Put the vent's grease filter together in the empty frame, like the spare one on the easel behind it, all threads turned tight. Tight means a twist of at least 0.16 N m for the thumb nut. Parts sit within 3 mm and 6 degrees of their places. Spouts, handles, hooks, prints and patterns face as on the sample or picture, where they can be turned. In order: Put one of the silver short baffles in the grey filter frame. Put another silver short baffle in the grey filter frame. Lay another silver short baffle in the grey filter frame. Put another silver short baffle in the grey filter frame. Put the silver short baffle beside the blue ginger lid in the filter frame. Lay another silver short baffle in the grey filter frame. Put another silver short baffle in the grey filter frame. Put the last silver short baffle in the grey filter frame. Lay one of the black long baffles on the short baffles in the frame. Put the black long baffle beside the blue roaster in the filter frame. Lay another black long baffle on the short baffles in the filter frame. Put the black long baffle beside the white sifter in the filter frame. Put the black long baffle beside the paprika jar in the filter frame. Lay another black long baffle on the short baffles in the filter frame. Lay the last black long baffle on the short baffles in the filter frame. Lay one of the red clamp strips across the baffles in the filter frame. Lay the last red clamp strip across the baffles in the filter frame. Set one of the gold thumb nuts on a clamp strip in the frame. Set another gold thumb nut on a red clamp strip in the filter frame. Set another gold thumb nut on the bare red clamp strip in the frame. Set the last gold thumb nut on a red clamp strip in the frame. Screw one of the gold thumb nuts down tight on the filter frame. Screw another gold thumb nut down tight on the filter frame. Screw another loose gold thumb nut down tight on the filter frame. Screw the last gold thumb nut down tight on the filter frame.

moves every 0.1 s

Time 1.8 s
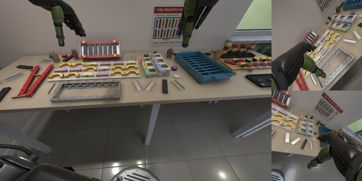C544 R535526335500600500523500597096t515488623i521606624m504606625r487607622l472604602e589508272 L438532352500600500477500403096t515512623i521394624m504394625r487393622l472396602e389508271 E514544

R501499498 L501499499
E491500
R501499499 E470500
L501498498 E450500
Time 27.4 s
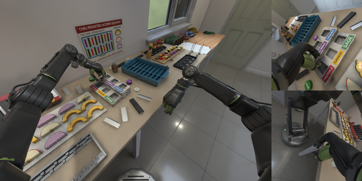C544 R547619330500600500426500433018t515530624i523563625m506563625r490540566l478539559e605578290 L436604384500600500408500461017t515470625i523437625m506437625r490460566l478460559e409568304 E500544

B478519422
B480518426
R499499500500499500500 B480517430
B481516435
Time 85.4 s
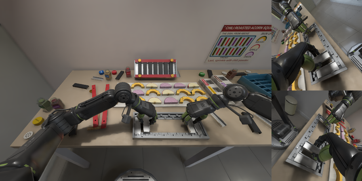C544 R568620314500600500400500500027t515525624i523567625m507567625r490542556l478542551e629567253 L511620314500600500400500500027t515475624i523433625m507432625r490458556l478458551e419598298 E500544

hold
R500501499498500500500 L499501498498499499500
R501503499496500500500 L500504496496498499500
R500505499497500500500 L499507497497499499500
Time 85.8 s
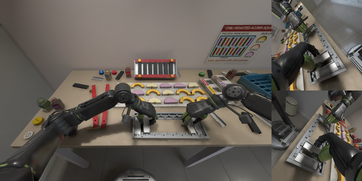C544 R568620314500600497400500500027t515525624i523567625m507567625r490542556l478542551e629568254 L511621314501600497400501499027t515475624i523433625m507432625r490458556l478458551e419599297 E500544

R499505499 L499509498i500507499m499507498r500499500
R499505499 L499506500
R499505499 L499502501
R499503500 L499502500503500500500
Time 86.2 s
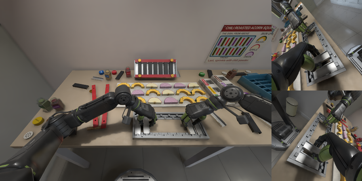C544 R568623314500600496400500500027t515525624i523567625m507567625r490542556l478542551e628569255 L511624314501600496400501499027t515475624i524433626m506432625r490457556l478458551e419601296 E500544

R499501501 L499504498506500500500
R499502500503500500500 L499503497506500500500
R499503498506500500500 L499502497
R499502497506500499500
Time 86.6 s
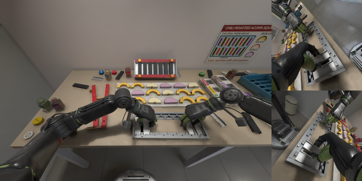C544 R568625314500600501400500500027t515525624i524567625m507567625r490542556l478542551e629569253 L511625313501600503400501499027t516475624i524433626m506432625r490457556l478458551e418602295 E500544

R499501497
R499500498501500500500
hold
hold
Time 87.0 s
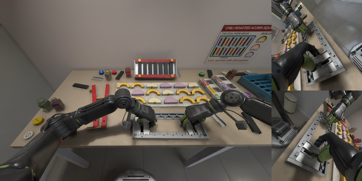C544 R568625314500600503400500500027t515525624i524567625m507567625r490542556l478542551e629568252 L511625313501600503400501499027t516475624i524433626m506432625r490457556l478458551e418602295 E500544

R499499499t500510498i500495499m499495498 L500499499t500490498i499505499m500505498
R498499499t500503500i500498500m500498500 L501499499t500497499i500502499m500502499
R498498499t500499500i500501500m500501500 L501498499t500501500i500499500m500499500
R499495499t500498500i500503500m500503500 L500494499t500503500i500496500m500497500
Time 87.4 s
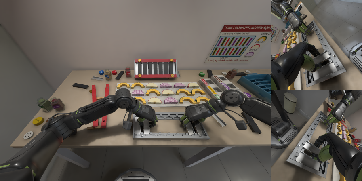C544 R568625314500600503400500500030t515523624i524568625m506568625r490542556l478542551e629568252 L512625313501600503400501499030t515477624i524432625m506432625r490457556l478458551e419602296 E500544

R499487499 L499484499m500496500
R499479499t500501500i499500500m501500500 L499476499t501500500i500499500m500499500
R499474499t500496500i500505500m500505500r500499502l500499501 L498476500t500504500i500495500m500495500r500501502l500501501
R500473500r500498506l501497503 L497481499r500500504l501502505
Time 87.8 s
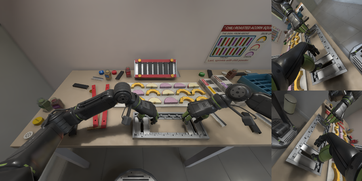C544 R568616314500600504400500500036t515521624i524572625m507572625r490541558l478541552e629566252 L512616314501600503400501499037t516479624i524427626m506427625r490458557l478459551e419598298 E500544

R500478500m499505500l501498505 L497489499r500501504l500501504
R500485499i500502500m500502500l500499503 Lr500503504l501502504
R499492499r500500502l500500502 Lr500502504l501502503
R499497499r500500502l500500502 Lr500501505l501501503
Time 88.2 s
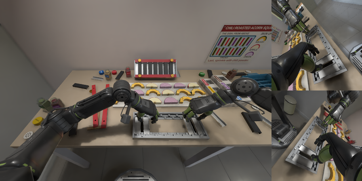C544 R568611314500600503400500500042t515519624i524575625m506575625r490540563l478539556e630565252 L511615313501600503400501499042t515482624i524425625m506425625r490460563l479462557e419597299 E500544

Rr500500502
Rr500500502l501500502 Ll500500501
Rr500500502 Ll500500501 B500500499
Rl500500502 B500500492
Rl500500501 Ll500499501 B500501477
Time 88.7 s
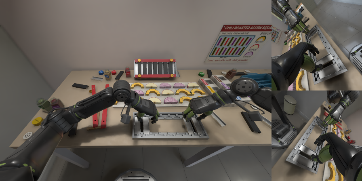C544 R568611314500600503400500500042t515519624i524575625m507575625r490540566l479539559e630565252 L511615313501600503400501499042t515482624i524425625m506425625r490460566l479461559e419597299 E500544

B500502461
B500503449
B500503439
B500503433
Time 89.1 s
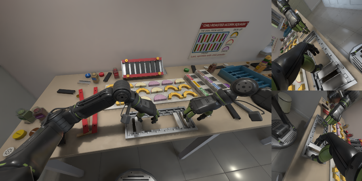C544 R568611314500600503400500500042t515519624i524575625m507575625r490540566l479539559e630565252 L511615313501600503400501499042t515482624i524425625m506425625r490460566l479461559e419597299 E500544

B500503432
B500503434
B500502440
B500502451
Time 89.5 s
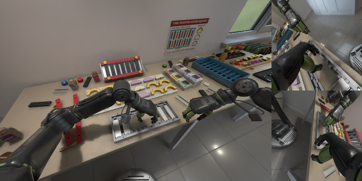C544 R568611314500600503400500500042t515519624i524575625m507575625r490540566l479539559e630565252 L511615313501600503400501499042t515482624i524425625m506425625r490460566l479461560e419597299 E500544

B500502465
B500501481
hold
hold
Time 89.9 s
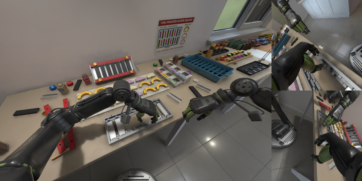C544 R568611314500600503400500500042t515519624i524575625m507575625r490540566l479539559e630565252 L511615313501600503400501499042t515482624i524425625m506425625r490460566l479461560e419597299 E500544

hold
hold
hold
R504494505500506500500 L491489502500498500500
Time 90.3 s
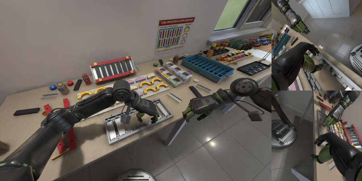C544 R568611314500600503400500501042t515519624i524575625m507575625r490540566l479539559e630565252 L511614313501600502400501499042t515482624i524425625m506425625r490460566l479461560e419597299 E500544

R510489513500513500500 L480479506500494500500
R516489522500521500500 L462480512500488500500
R521491529500528499500 L446486516500484500500
R523493532500530499500 L437492519499482500500
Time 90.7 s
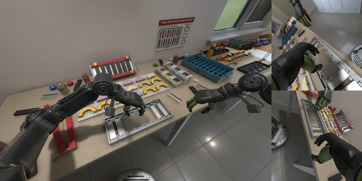C544 R577607325501600503406500535042t515519624i524575625m507575625r490540566l479539559e630564251 L493607320501600503402501479042t515482624i524425625m506425625r490460566l479461560e407593295 E500544

R524495532500531500500 L435497520499481500500
R525497532500531500500 L435500520500480501500
R524498531500530499500 L437500519500481501500
R525499532500531499500 L436499520499481500500
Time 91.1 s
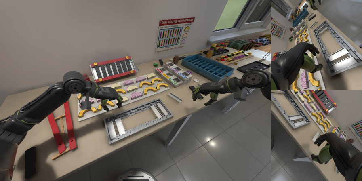C544 R588606340501600501433500574042t515519624i524575625m507575625r490540566l479539559e630564252 L465607329500600502413501451042t515482624i524425625m506425625r490460566l479461560e387589281 E500544

R525499532501531499500 L437499520500481500500
R524499532501531499500 L437500520500481501500
R524500532500531499500 L436500520500481501500
R524500532500531500500 L436500520500481500500
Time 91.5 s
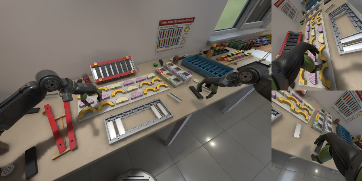C544 R600606354501600500474501597042t515519624i524575625m507575625r490540566l479539559e628567258 L437607338500600502430501428042t515482624i524425625m506425625r490460566l479461560e375582266 E500544

R524499532501531499500e491505524 L436500520500481500500
R525499532501531499500e489504527 L436499519500481501500
R525500532500531499500e486504530 L437499519500481501500
R525502532500531499500 L436499520500480500500
